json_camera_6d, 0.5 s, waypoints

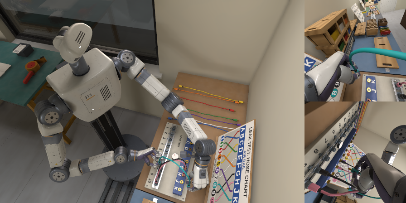R 47 336 1088, 79 60 -16, 60 -67 43, 1, tips 18 36 106, 19 57 108, 6 45 63, -10 43 55, -22 42 51. L 176 401 962, -29 60 75, -14 -80 58, 2, tips 16 -35 124, 16 -60 125, 7 -44 65, -10 -42 58, -22 -41 53. Base. Camera 1203, -8 -58 -81
{"right": {"position": [0.047, 0.336, 1.088], "rotation": [-0.146, 0.434, 0.889, 0.601, -0.675, 0.428], "gripper": 0.001, "thumb": [0.018, 0.036, 0.106], "index": [0.019, 0.057, 0.108], "middle": [0.006, 0.045, 0.063], "ring": [-0.010, 0.043, 0.055], "little": [-0.022, 0.042, 0.051]}, "left": {"position": [0.176, 0.401, 0.962], "rotation": [-0.945, -0.066, -0.321, -0.142, -0.800, 0.583], "gripper": 0.002, "thumb": [0.016, -0.035, 0.124], "index": [0.016, -0.060, 0.125], "middle": [0.007, -0.044, 0.065], "ring": [-0.010, -0.042, 0.058], "little": [-0.022, -0.041, 0.053]}, "base": [0.000, 0.000, 0.000]}

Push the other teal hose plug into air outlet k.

{"right": {"position": [0.051, 0.363, 1.122], "rotation": [-0.132, 0.418, 0.899, 0.660, -0.639, 0.394], "gripper": 0.000, "thumb": [0.020, 0.060, 0.088], "index": [0.024, 0.031, 0.087], "middle": [0.006, 0.044, 0.063], "ring": [-0.010, 0.043, 0.055], "little": [-0.021, 0.042, 0.051]}, "left": {"position": [0.151, 0.425, 1.006], "rotation": [-0.947, -0.268, -0.176, 0.126, -0.814, 0.567], "gripper": 0.000, "thumb": [0.017, -0.046, 0.121], "index": [0.017, -0.050, 0.122], "middle": [0.007, -0.045, 0.064], "ring": [-0.010, -0.043, 0.057], "little": [-0.022, -0.042, 0.052]}, "base": [0.000, 0.000, 0.000]}
